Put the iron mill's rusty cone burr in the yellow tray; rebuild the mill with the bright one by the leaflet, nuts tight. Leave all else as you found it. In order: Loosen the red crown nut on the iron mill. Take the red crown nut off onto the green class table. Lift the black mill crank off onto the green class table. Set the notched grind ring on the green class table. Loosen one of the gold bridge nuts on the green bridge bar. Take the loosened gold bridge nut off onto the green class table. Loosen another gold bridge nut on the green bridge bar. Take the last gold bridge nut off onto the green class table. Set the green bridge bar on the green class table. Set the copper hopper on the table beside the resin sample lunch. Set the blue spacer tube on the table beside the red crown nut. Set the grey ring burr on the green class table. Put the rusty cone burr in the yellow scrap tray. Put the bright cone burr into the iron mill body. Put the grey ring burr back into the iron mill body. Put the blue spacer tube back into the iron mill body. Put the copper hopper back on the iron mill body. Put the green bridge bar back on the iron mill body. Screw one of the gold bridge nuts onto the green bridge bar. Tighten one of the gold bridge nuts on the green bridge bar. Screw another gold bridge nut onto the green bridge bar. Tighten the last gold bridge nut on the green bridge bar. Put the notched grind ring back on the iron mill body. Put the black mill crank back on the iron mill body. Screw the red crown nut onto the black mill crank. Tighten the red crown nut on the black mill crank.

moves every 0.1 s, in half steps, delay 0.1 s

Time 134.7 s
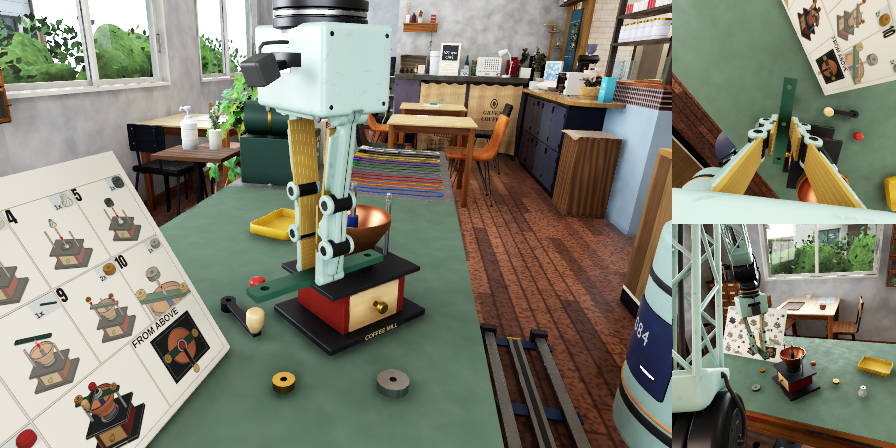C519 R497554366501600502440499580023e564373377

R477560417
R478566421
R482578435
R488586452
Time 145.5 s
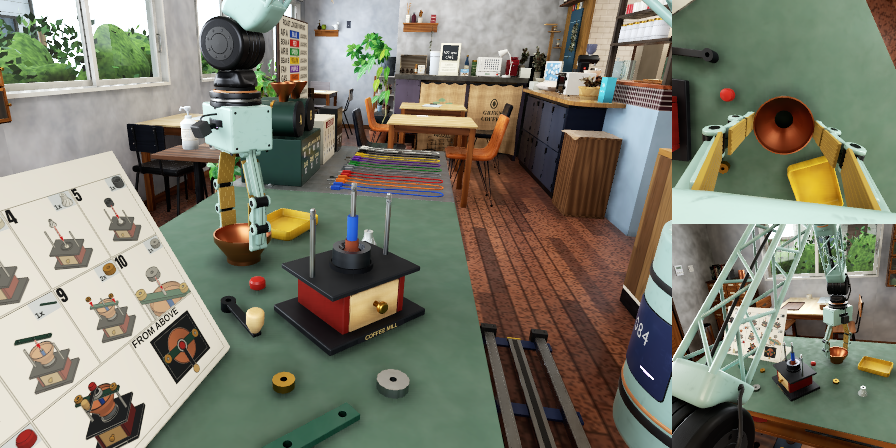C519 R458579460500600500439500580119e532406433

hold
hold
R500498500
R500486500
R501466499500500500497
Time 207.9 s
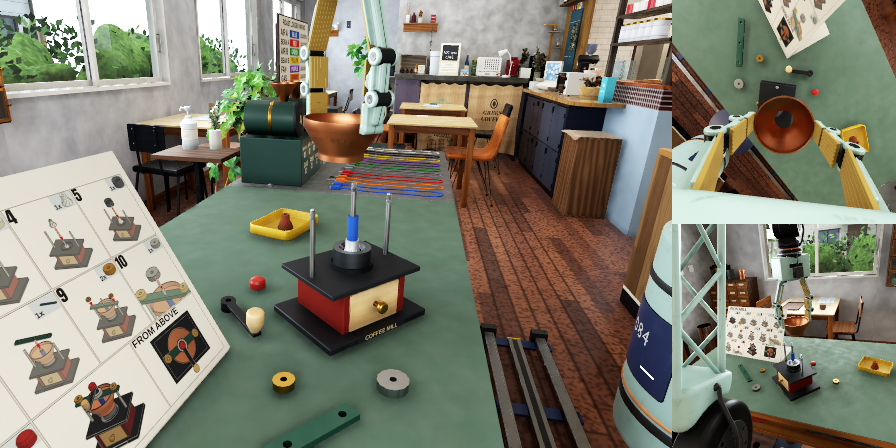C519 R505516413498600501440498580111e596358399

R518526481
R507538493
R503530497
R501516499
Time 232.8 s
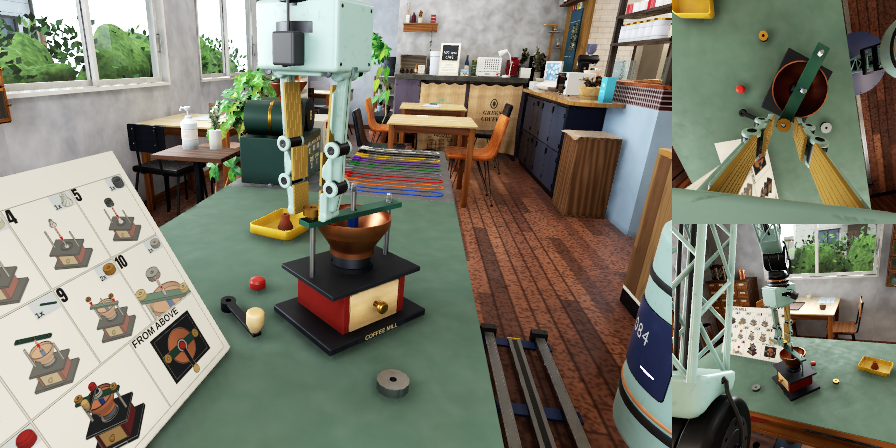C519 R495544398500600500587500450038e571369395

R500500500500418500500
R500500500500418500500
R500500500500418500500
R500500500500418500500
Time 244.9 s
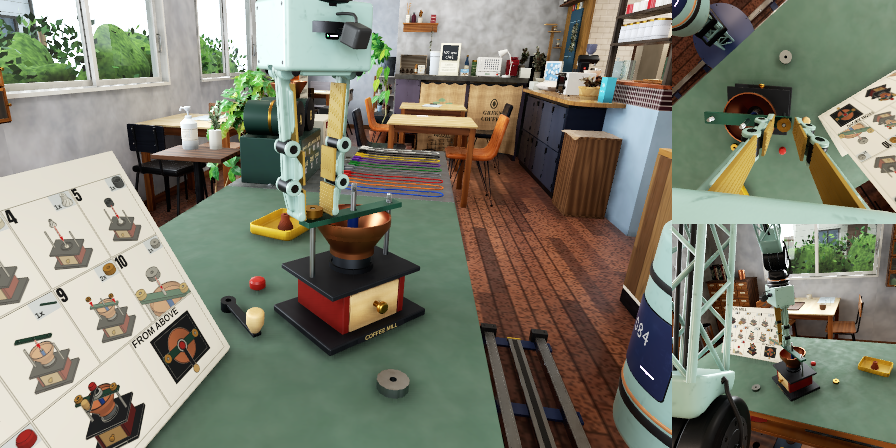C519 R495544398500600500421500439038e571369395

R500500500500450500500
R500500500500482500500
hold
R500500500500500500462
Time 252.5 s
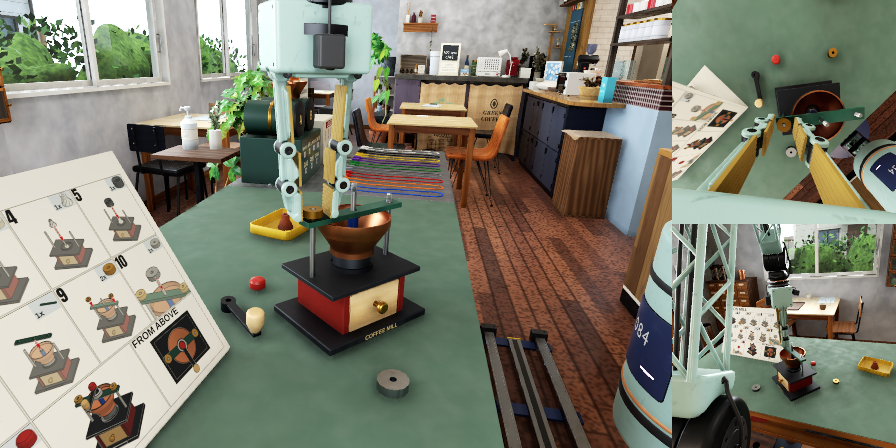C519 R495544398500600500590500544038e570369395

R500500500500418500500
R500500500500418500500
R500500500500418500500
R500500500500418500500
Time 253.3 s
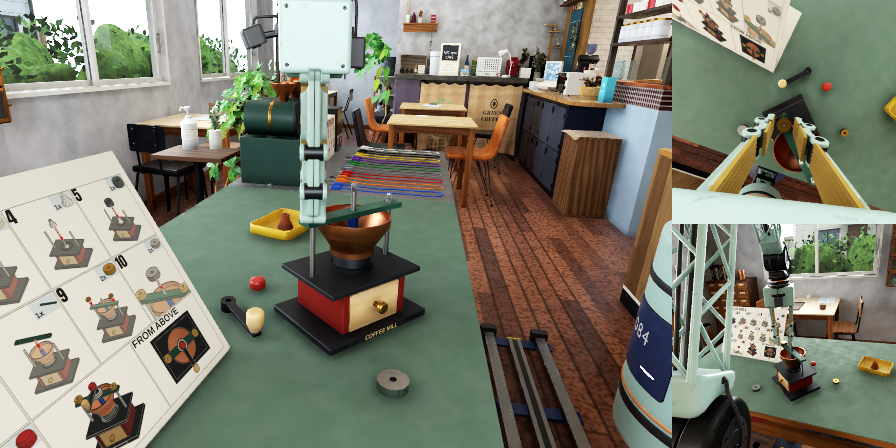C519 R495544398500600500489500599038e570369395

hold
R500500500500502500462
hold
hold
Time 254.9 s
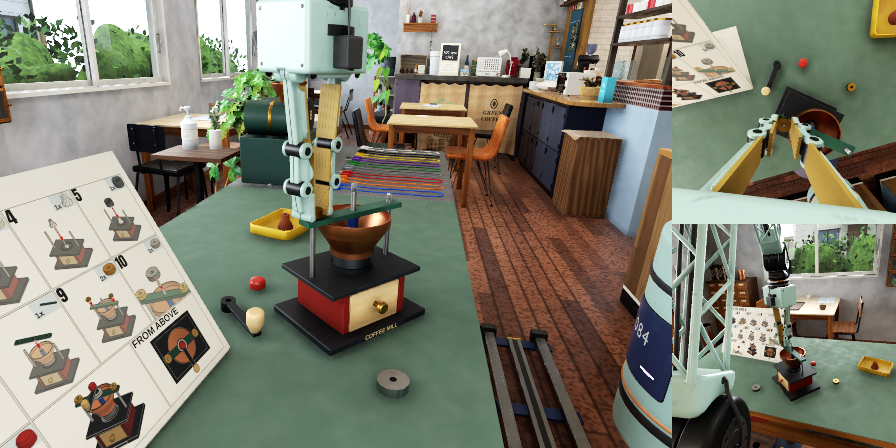C519 R495544398500600500566500575025e570369395

R500500500500580500500
R500500500500582500500
R500500500500582500500
R500500500500580500500
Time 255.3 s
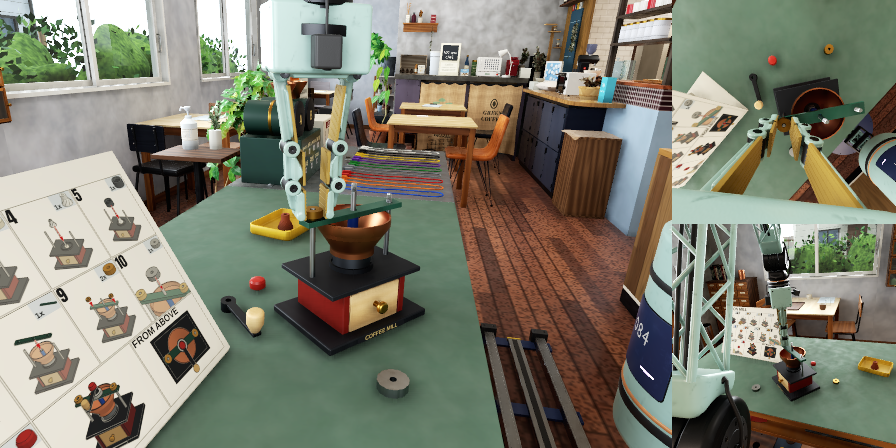C519 R495544398500600500597500523025e570369395

R500500500500580500500
R500500500500580500500
R500500500500580500500
R500500500500580500500
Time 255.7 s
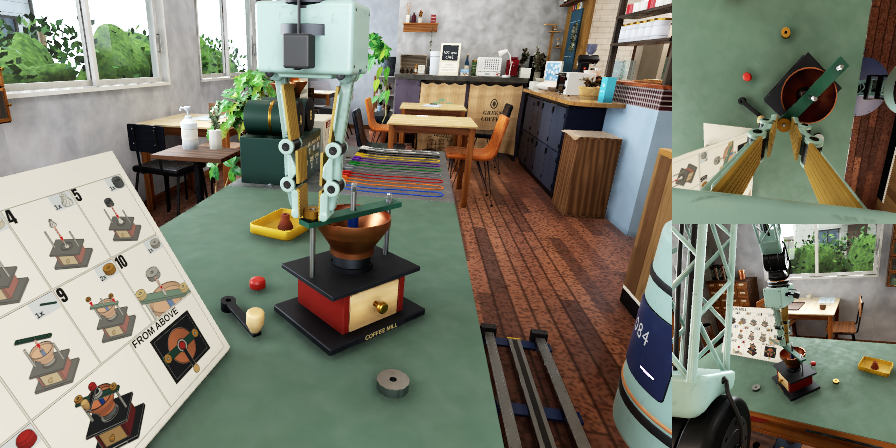C519 R495544398500600500593500463025e570369395

R500500500500580500500
R500500500500570500500
R500500500500540500500
hold
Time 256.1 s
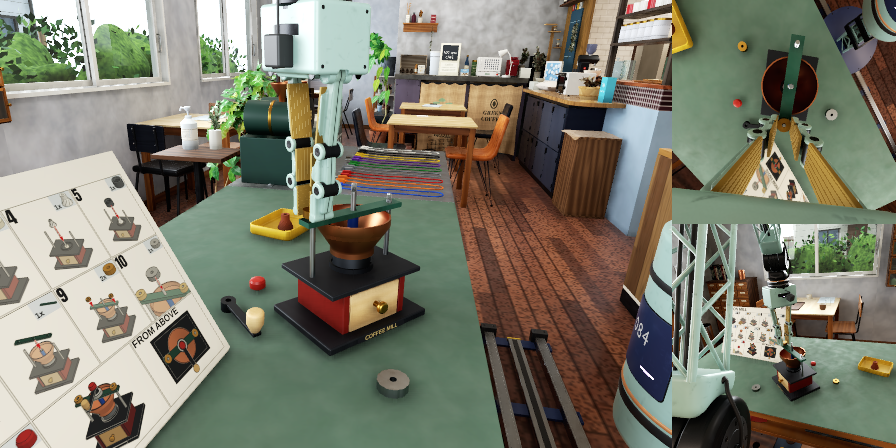C519 R495544398500600500557500418025e570369395

hold
R500500500500500500520
hold
hold
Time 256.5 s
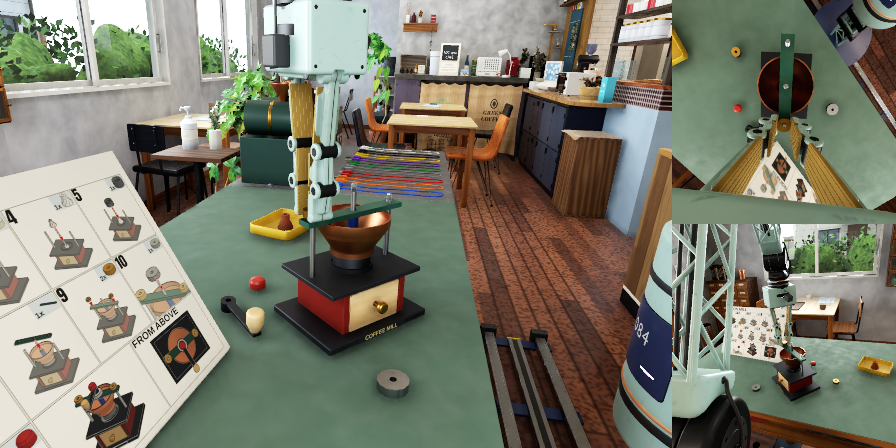C519 R495544398500600500552500415025e570369395

hold
hold
R500490500
R500474500
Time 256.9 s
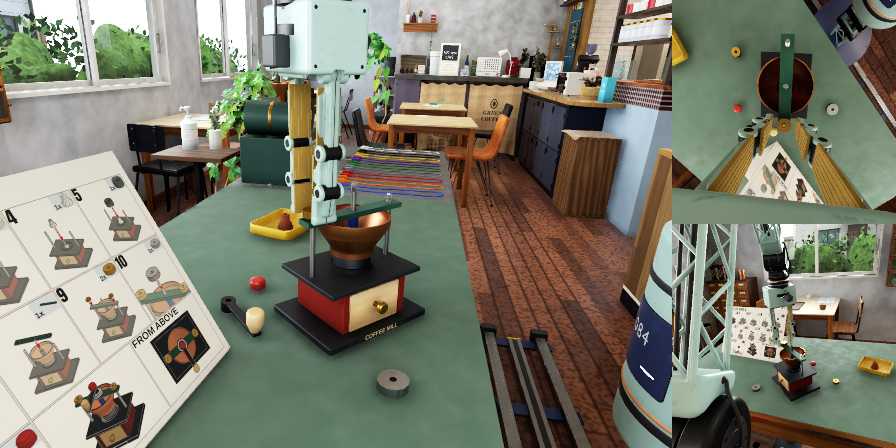C519 R495544398500600500552500415045e570369395

R500462500500492500500
R500456500500480500500
R500448506500462500500
R503438514500442500500
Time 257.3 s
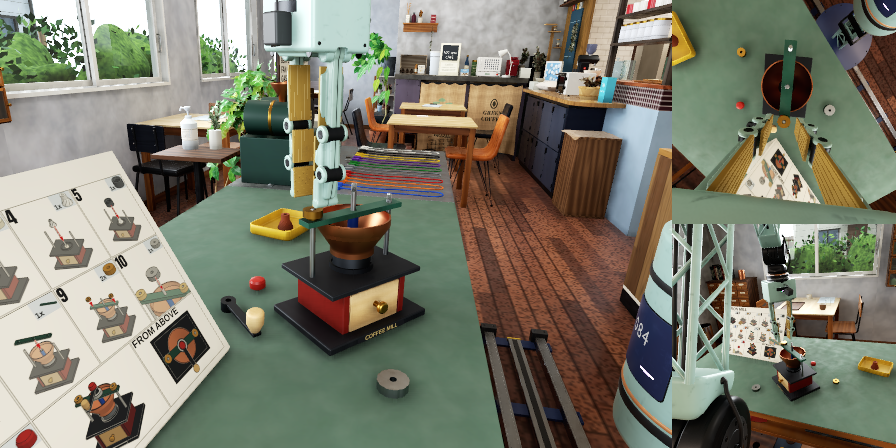C519 R495537398500600500558500419045e575366395

R505450527499432499500
R507470539500428497500
R510496554500428497500
R511516563500428500500
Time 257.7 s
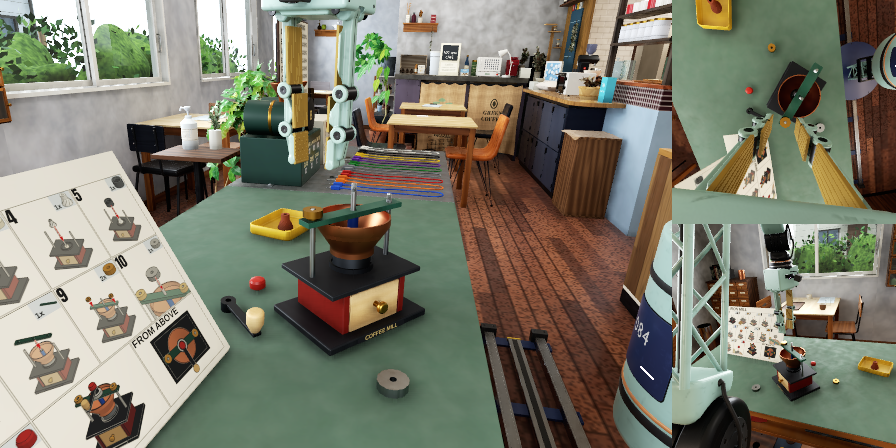C519 R496527404500600500589500455045e583363397

R512534572500432500500
R513544576503434500500
R515552577503434500500
R516552576503436500500
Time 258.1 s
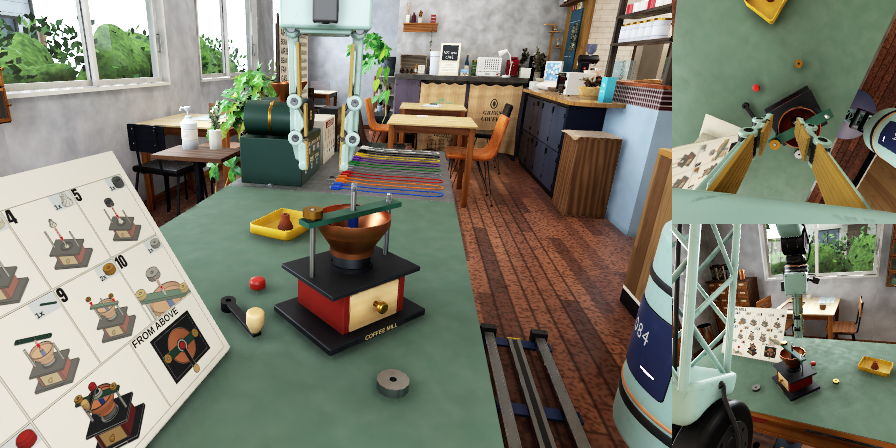C519 R498533418500600499600500506045e580364404

R515552577503436500500
R515552577504436501500
R515552577504434501500
R514554575504434501500
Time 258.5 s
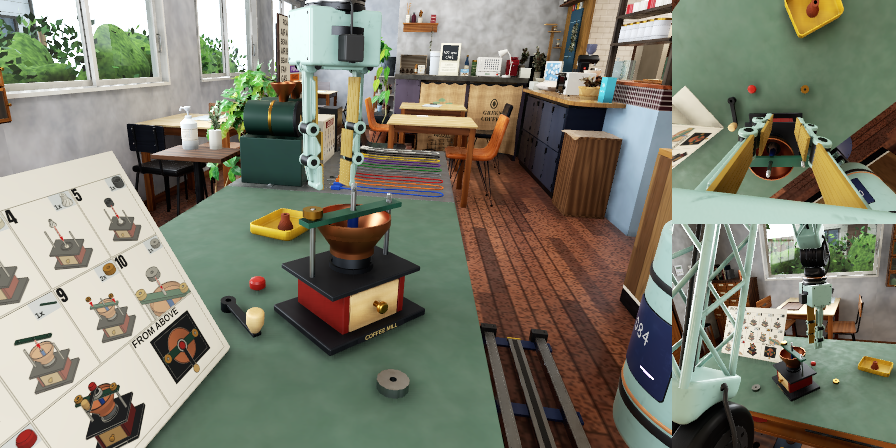C519 R501544435500600498585501553045e574369415

R514556575504436501500
R513566565504432501500
R510574551504430501500
R505576532504436501500
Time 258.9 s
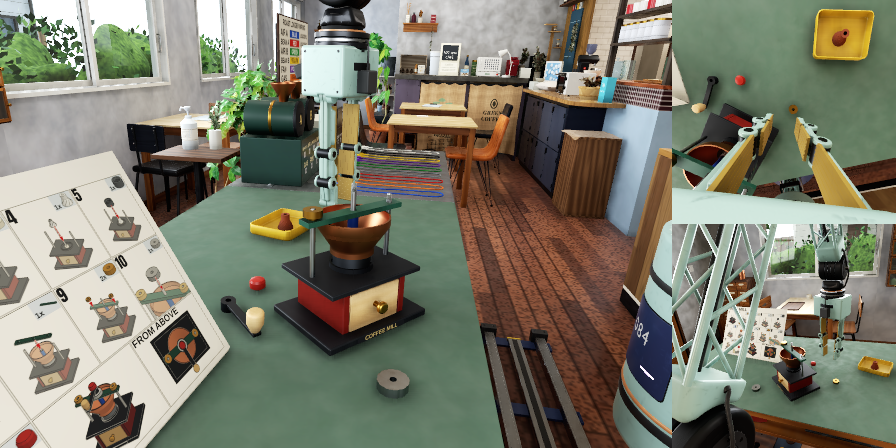C519 R504557451500600498549502587045e567375426

R503568517504448501500
R502552504503468500500
R500536500503488500500
R500520500
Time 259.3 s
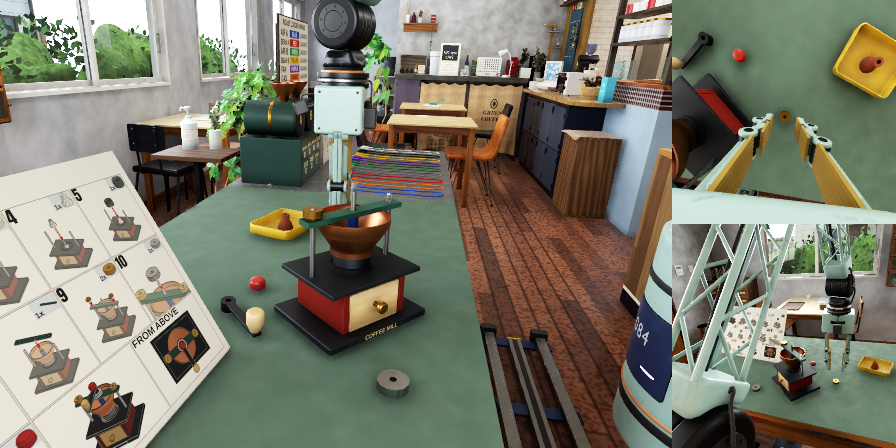C519 R505571455500600498512501599045e557383433

hold
hold
hold
R500516500
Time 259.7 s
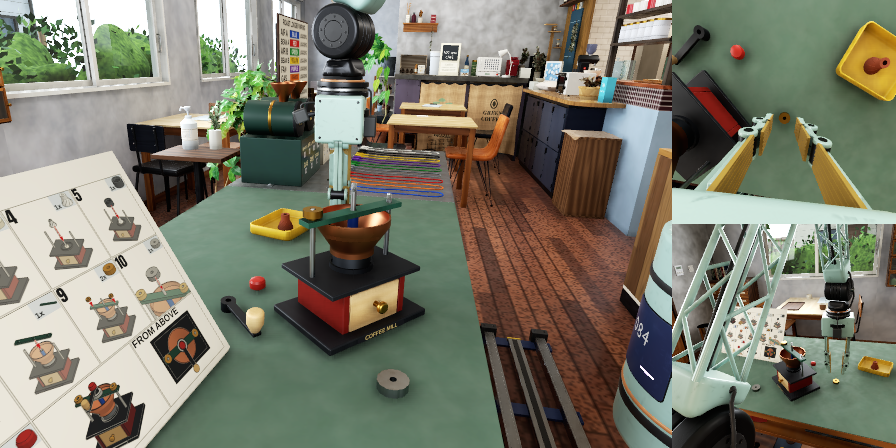C519 R505573455500600499512501599045e556385433

R503532500
R503552500
R503558500
R500552500
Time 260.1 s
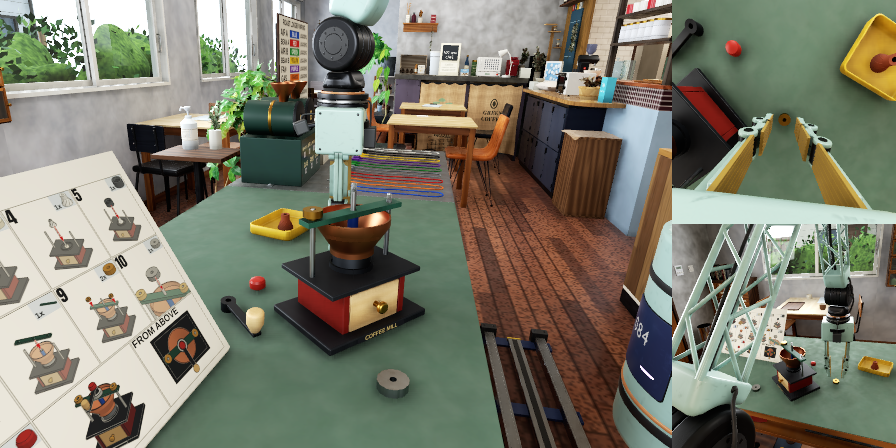C519 R506580455500600499512501599045e551389435

R500534500
R500514500501500501500
hold
R500500500
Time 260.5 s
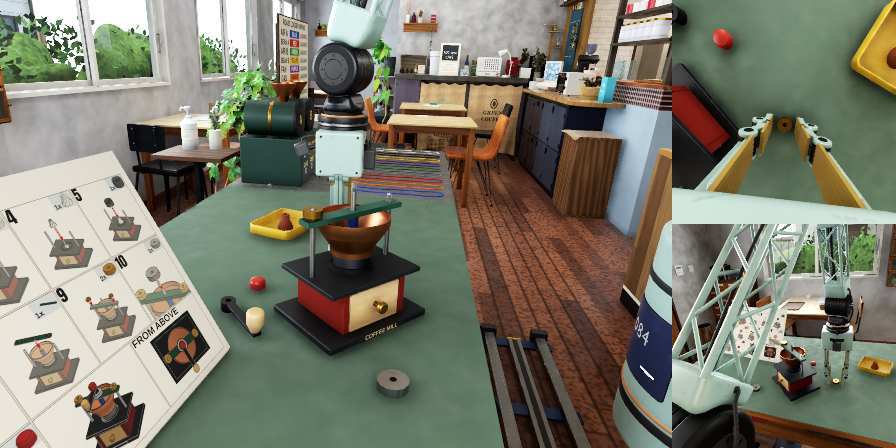C519 R506588455500600500512500599045e546394438

R500500500500500500460
R500500500500500500460
R500500500500500500460
R500500500500500500467
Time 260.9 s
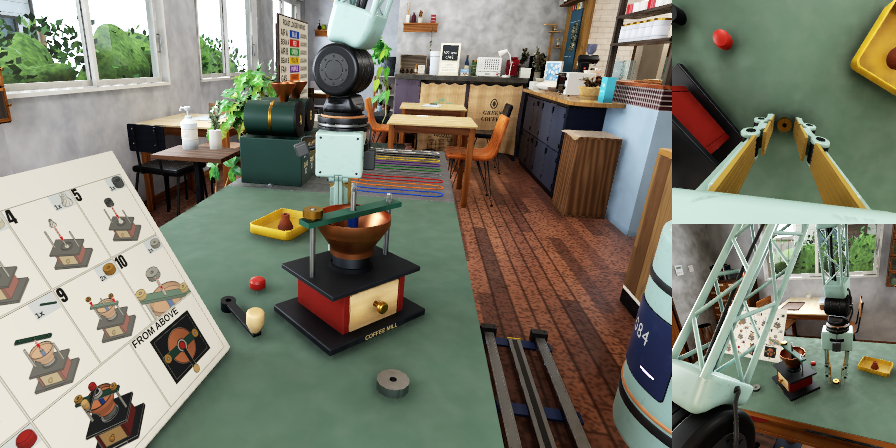C519 R506588455500600500512500599033e546394438

hold
hold
hold
hold
R500488500
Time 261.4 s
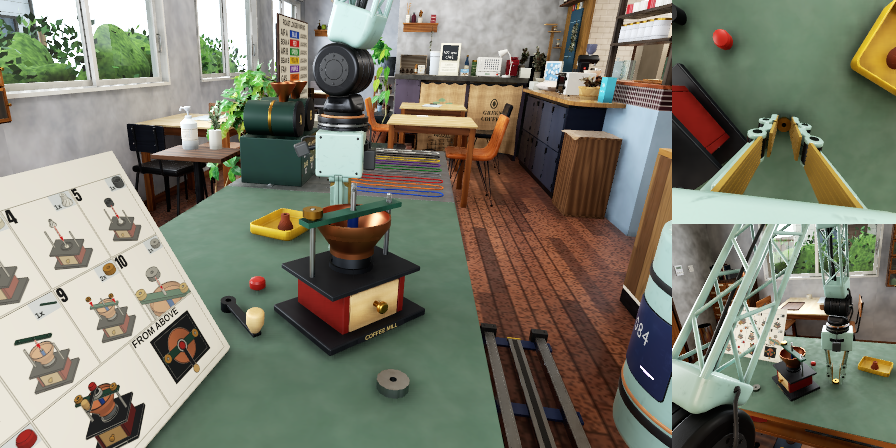C519 R506588455500600500512500599025e546394438

R500474500500494500500
R501456499500472500500
R501446496500450500500
R505436489500434500500
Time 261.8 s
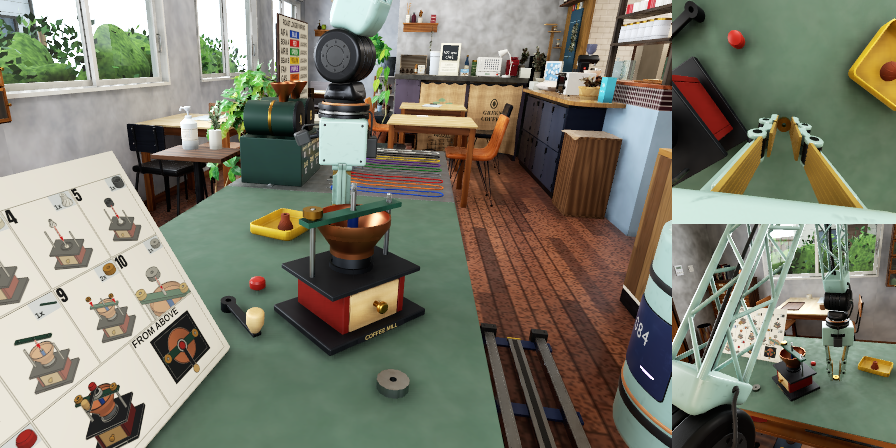C519 R506581455500600500497500600025e550390436

R508432483500428497500
R511434477500426497500
R515438470499424499500
R520442464499424499500
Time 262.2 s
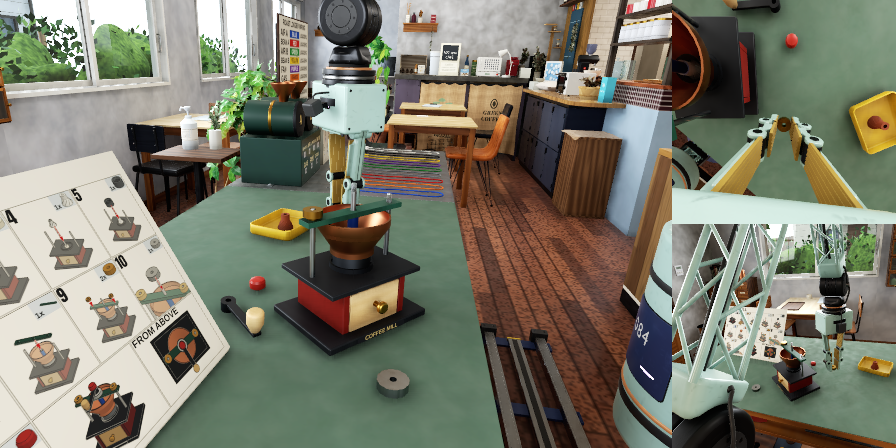C519 R507567451500600501445499584025e560380429

R523444458499424499500
R522444454499424499500
R523444453498426496500
R522444454497426497500
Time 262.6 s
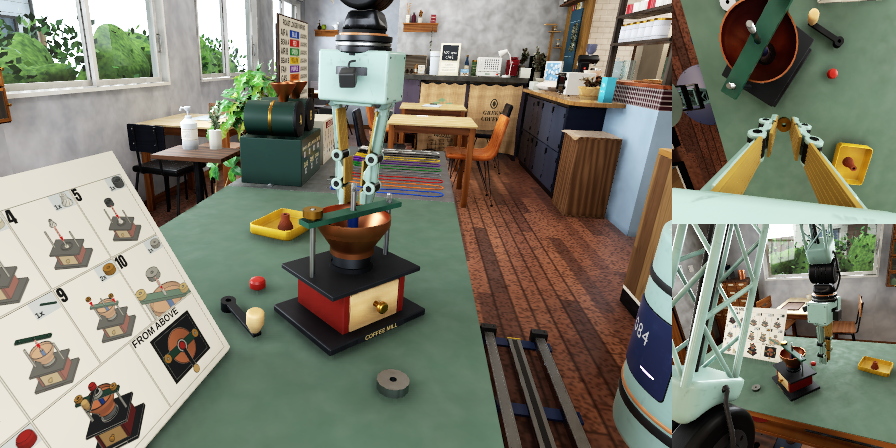C519 R512554442499600501408499540025e571371421

R522444454497424497500
R524444454497424497500
R524446451499424499500
R524446454499424499500
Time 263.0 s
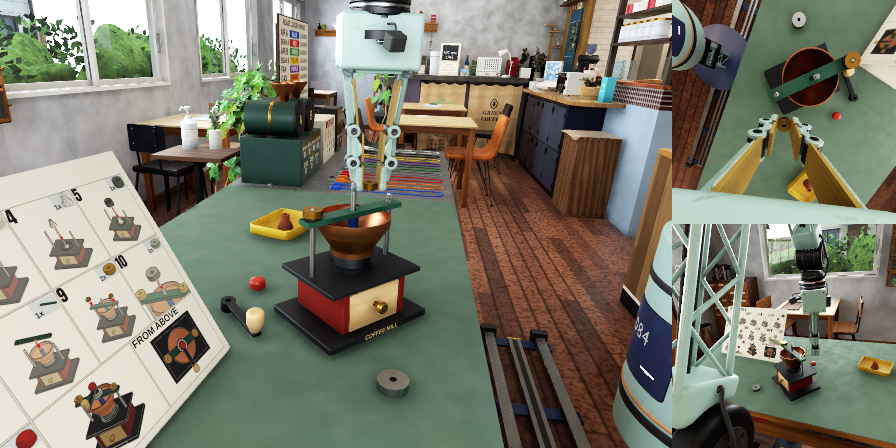C519 R517542432499600501401499484025e584364412

R522446454497424497500
R520458459497426497500
R516476466497426497500
R512504476497430497500
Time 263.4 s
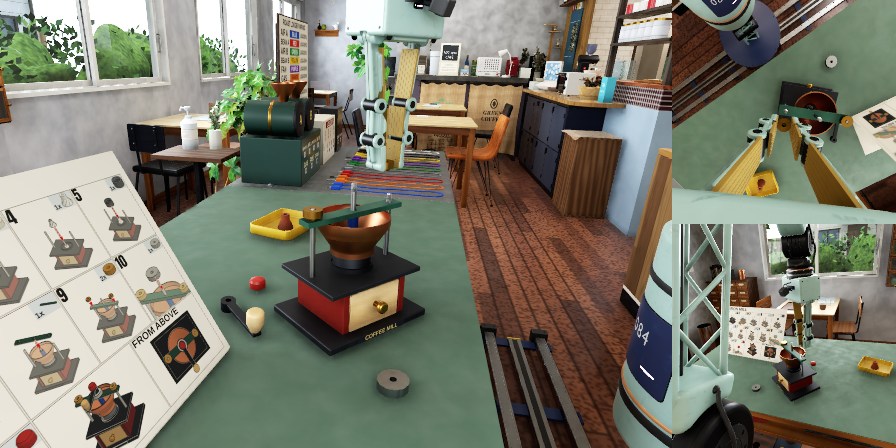C519 R522532422499600501426500433025e596358404

R507528487497440497500
R501536496499464499500
R500528500500486500500
R500514500
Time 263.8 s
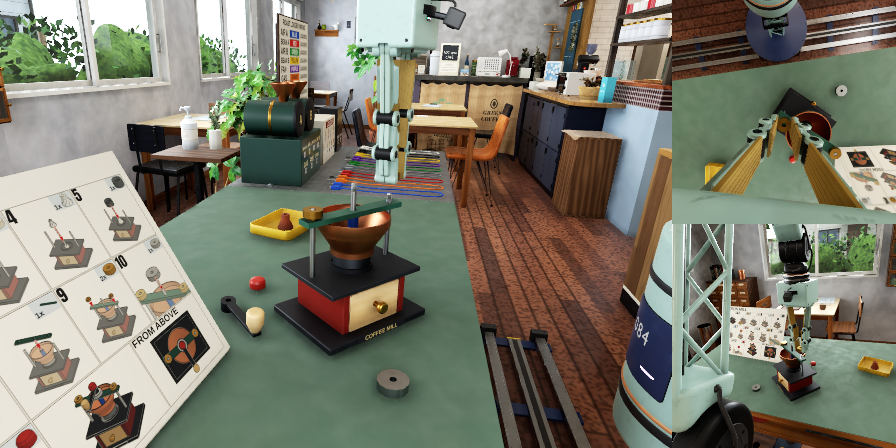C519 R523537420501600500455500411025e594359404

hold
hold
R500500500
R500502500
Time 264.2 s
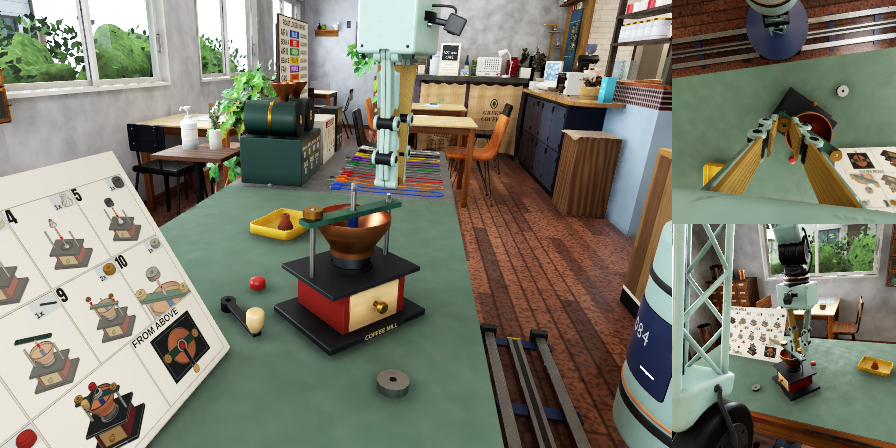C519 R523538420500600500456500410025e593359404

R499506501
R499510501
R499514501
R500518500
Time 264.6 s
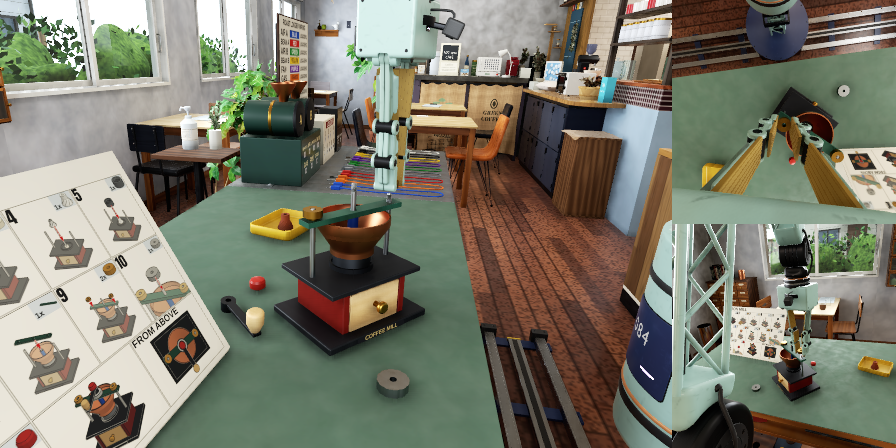C519 R523540420500600500455500410025e591360404

R500520500
R500518500499506501500
R500512500499534501500
R500504500500564500500
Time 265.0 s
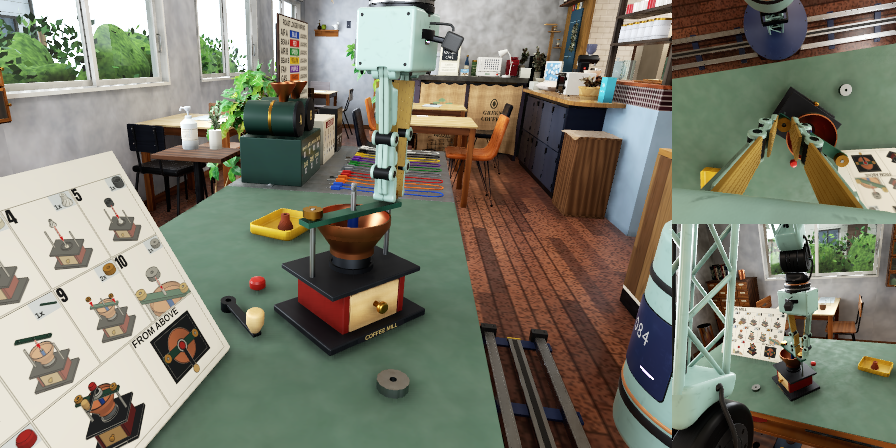C519 R523544420500600500451500413025e588361405

R500504500500578500500
R500504500500582500500
R500502500500582500500
R500502500500582500500
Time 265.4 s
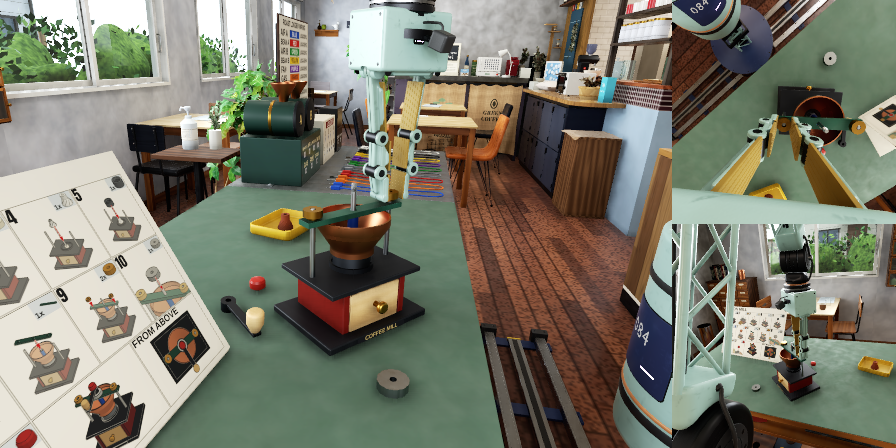C519 R523544420500600500411500454025e588361405

R500502500500582500500
R499502499500580500500
R499502499500580500500
R499502499500580500500
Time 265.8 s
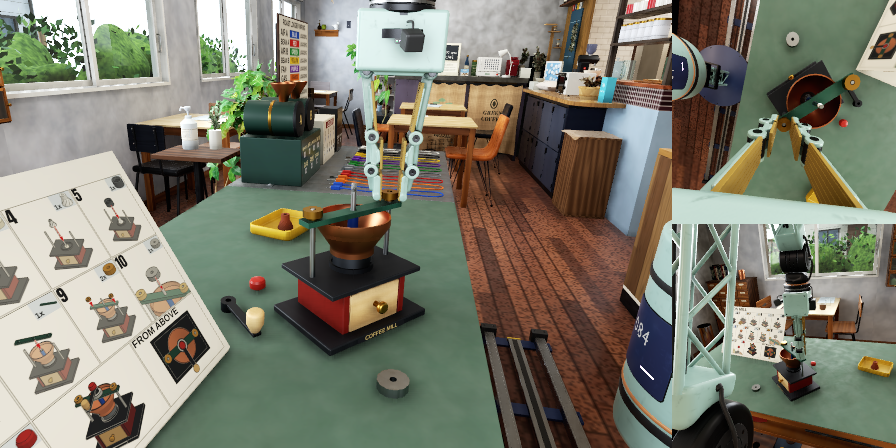C519 R523544420500600500401500514025e588361405

R500502500499582501500
R499502501499582501500
R499502499500580500500
R499502499500580500500
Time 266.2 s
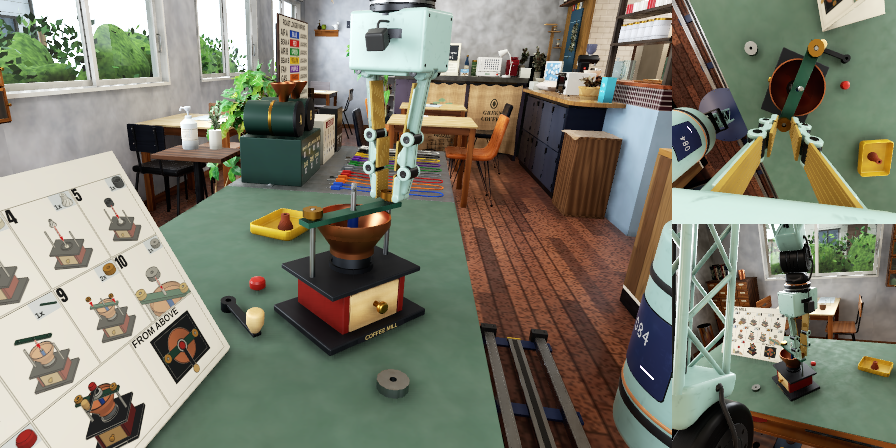C519 R523544420500600500427500568025e588361406

R499502499500582500500
R499502501499580501500
R497502500499580501500
R497502500500580500500
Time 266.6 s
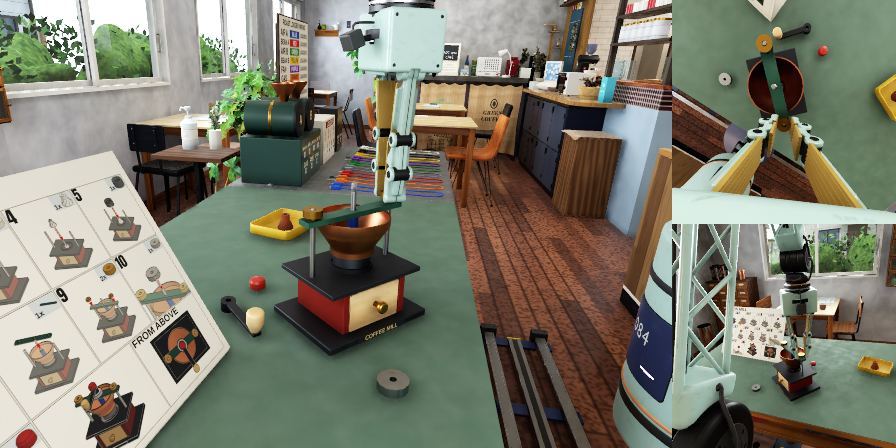C519 R523544420500600500480500598025e588361405

R497502500500580500500
R497502500499580501500
R499502501500582503500
R497502500500582500500
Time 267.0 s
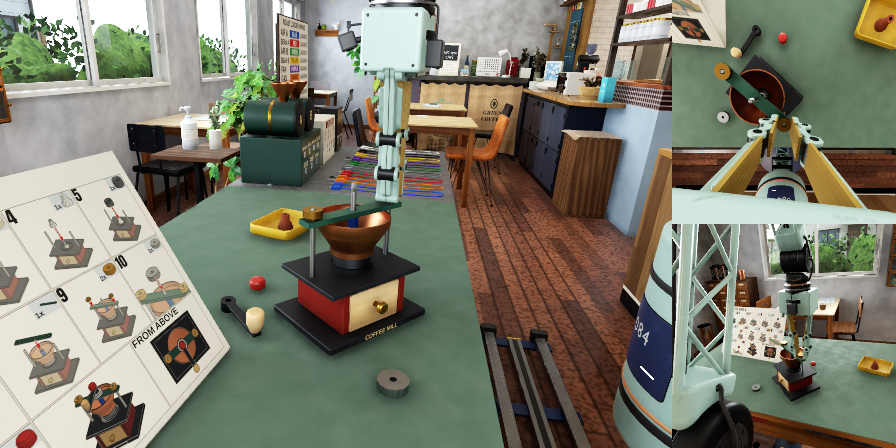C519 R523544420500600500540500592025e588361406

R497500500500580500500
R497500500500580500500
R499500501501580501500
R499500501501580501500
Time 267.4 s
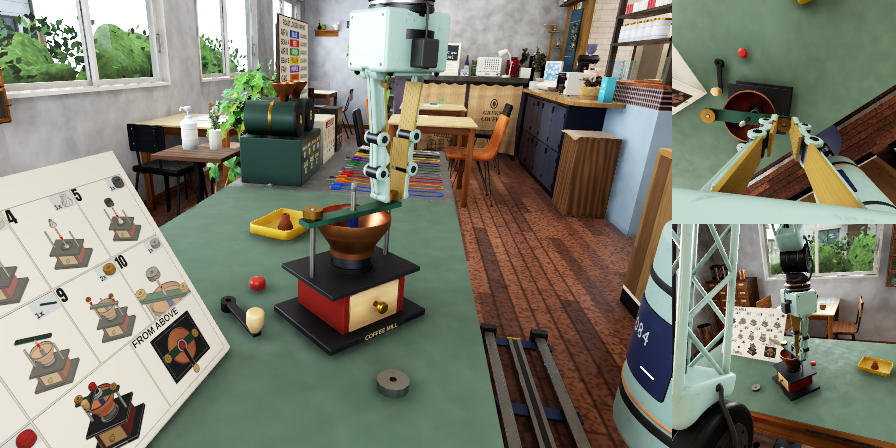C519 R523544420500600500585500552025e587361406

R499500501501580501500
R499500501500582500500
R499500501500582500500
R499500501500580500500
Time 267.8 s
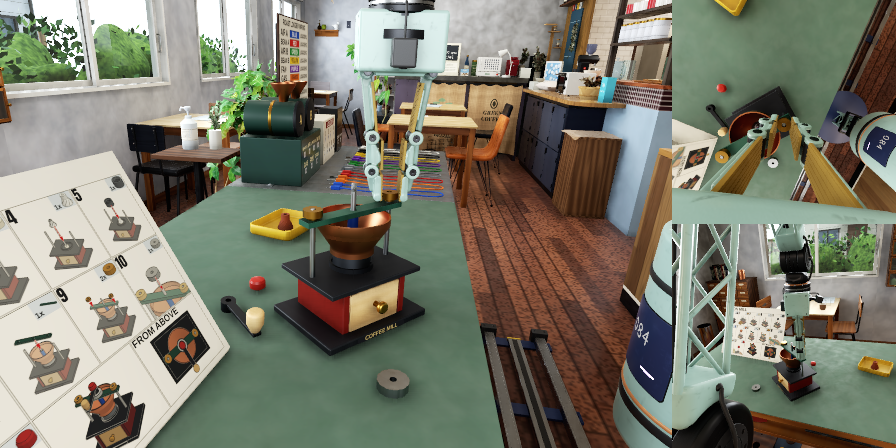C519 R523544420500600500600500493025e587361405

R499500501500580500500
R499500501500580500500
R499500501500580500500
R500500500501580501500
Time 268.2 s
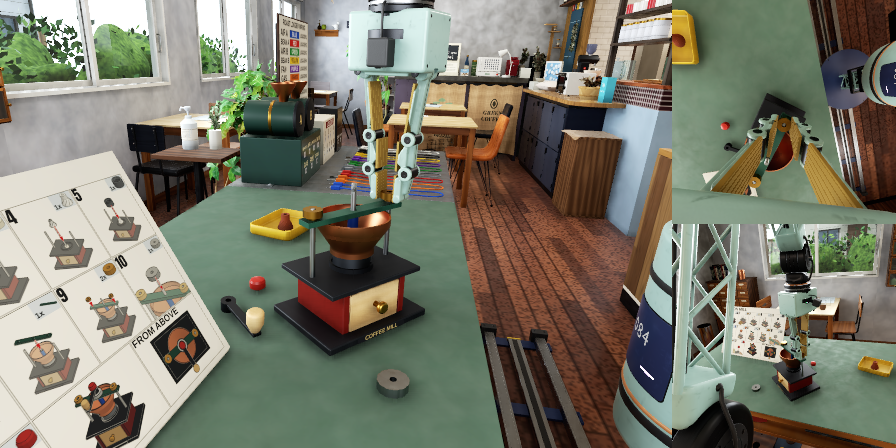C519 R523544420500600500578500437025e587361406

R500500500501582501500
R500500500500582500500
R499500501500580500500
R500500500500574500500
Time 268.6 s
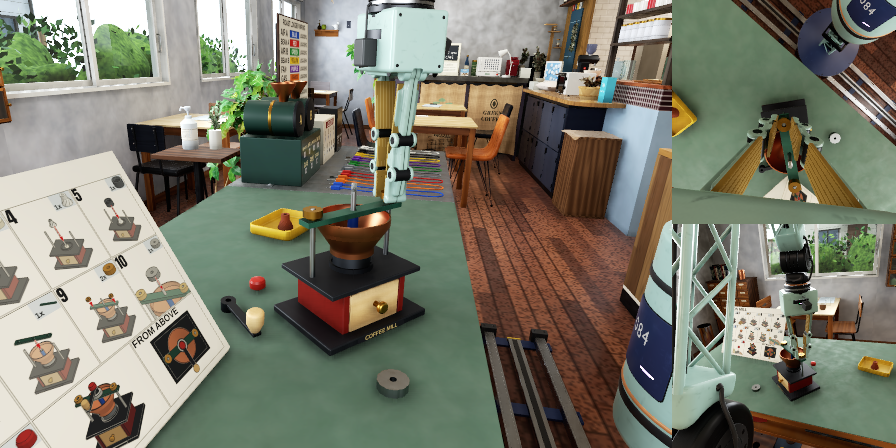C519 R523544420500600500527500404025e587361406

R500500500500546500500
hold
hold
R500500500500500500500
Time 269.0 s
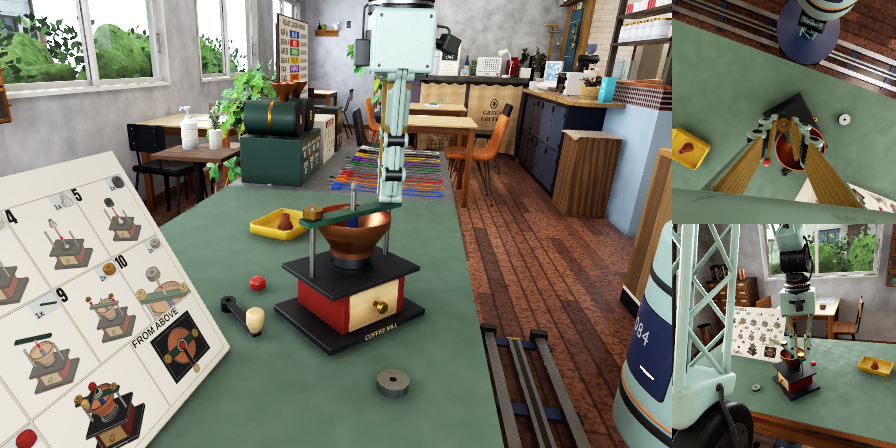C519 R523544420500600500500500400025e587361406

hold
hold
R500500500500500500513
hold
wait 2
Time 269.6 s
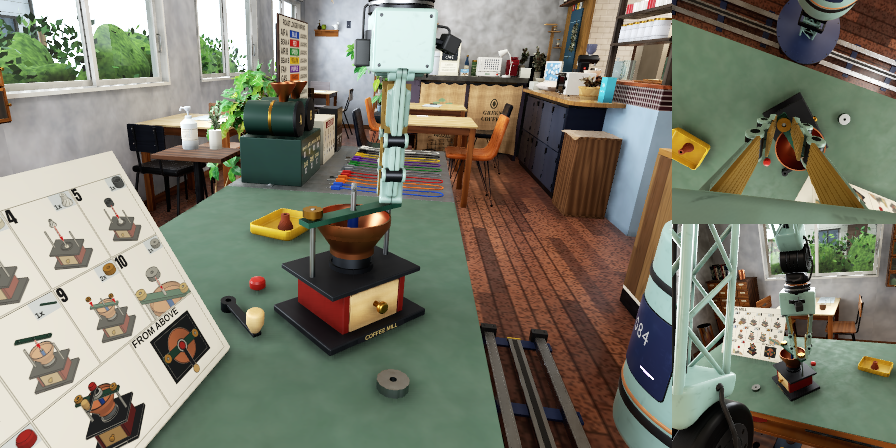C519 R523544420500600500499500400037e587361406

R500500500500494500500
R500500500500466500500
R500500500500434500500
R500500500500420500500
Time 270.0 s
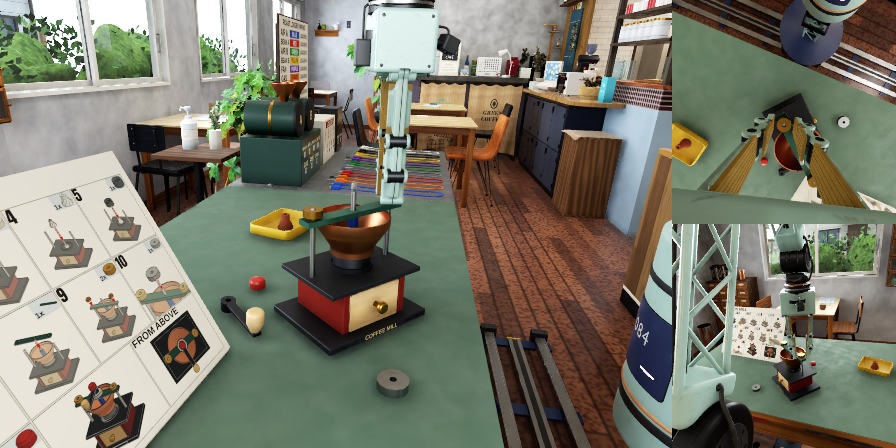C519 R523544420500600500510500400038e587361405

R500500500500418500500
R500500500500418500500
R500500500500418500500
R500500500500418500500
